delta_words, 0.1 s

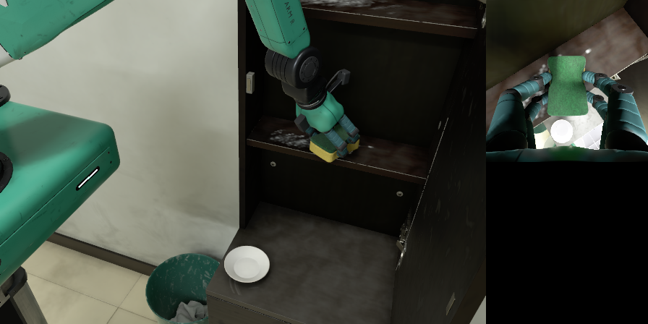R 193 519 756, 43 84 33, 60 0 -80, 46, tips 18 -31 147, 18 31 147, -18 34 147, -18 -33 147. Camera 1394, 0 61 79, 100 0 0

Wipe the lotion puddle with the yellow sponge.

R right 9 down 1 away 7 tipaway 0 close 4t500502500i500498500m500496499r500505499
